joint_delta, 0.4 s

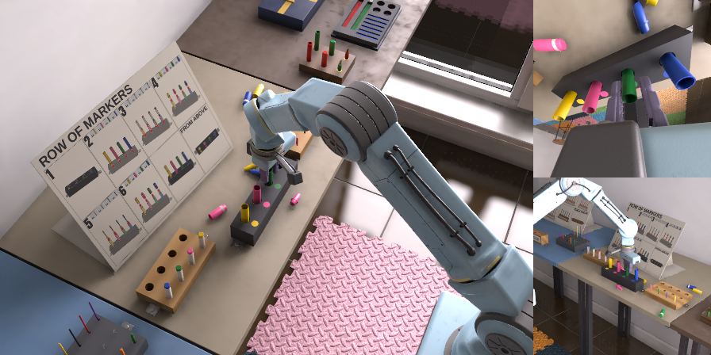R joints 12 53 -15 86 5 50 -36, 613 -209 80, 1 0 -100, -20 -98 0, 23. Torso joints 518. Base. Camera 220 579 1207, 27 -55 -79, -89 -45 0

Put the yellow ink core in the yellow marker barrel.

R480468494501480537505497 B500500500
